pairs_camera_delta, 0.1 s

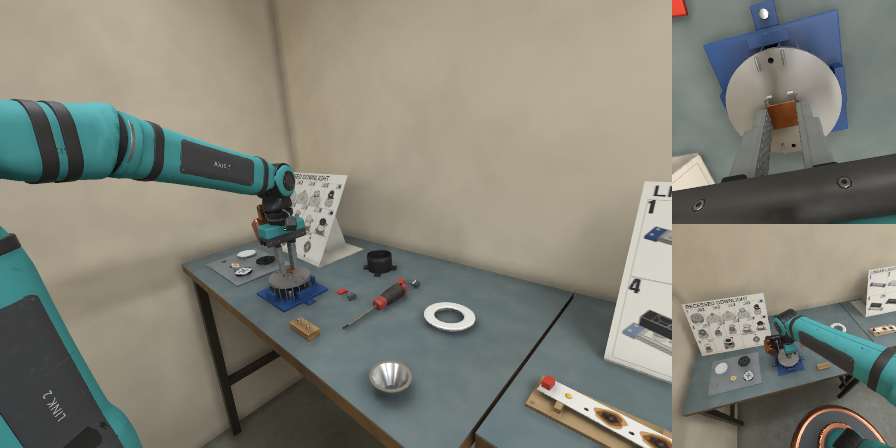R -125 110 827, 11 95 28, -75 26 -60, 24. Camera 399, -11 -95 -28

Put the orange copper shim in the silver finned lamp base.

position x=-1 y=+4 z=+2 rotation rx=-0.1 ry=-0.5 rz=-0.1 grip=-1
